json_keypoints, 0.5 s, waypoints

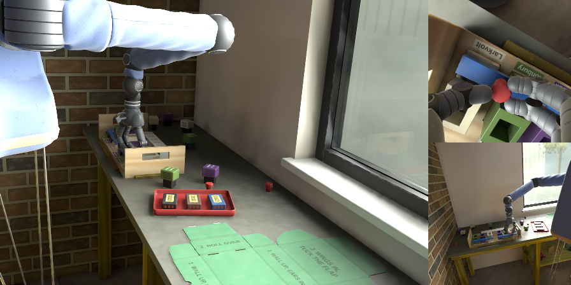R 633 131 931, -1 1 -100, -1 100 1, 17, tips 0 -21 158, 15 19 160, -15 18 159. Base. Camera -478 -1319 1518, 71 65 -28, 69 -72 6
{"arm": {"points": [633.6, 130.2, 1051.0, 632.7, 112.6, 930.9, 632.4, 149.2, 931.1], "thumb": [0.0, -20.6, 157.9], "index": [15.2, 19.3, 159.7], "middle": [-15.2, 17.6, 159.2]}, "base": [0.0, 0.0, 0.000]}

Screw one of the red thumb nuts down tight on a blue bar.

{"arm": {"points": [631.6, 130.4, 1050.2, 622.2, 124.5, 930.2, 639.4, 137.1, 930.2], "thumb": [0.0, -11.6, 153.9], "index": [15.2, 10.5, 155.7], "middle": [-15.2, 10.9, 156.3]}, "base": [0.0, 0.0, 0.001]}
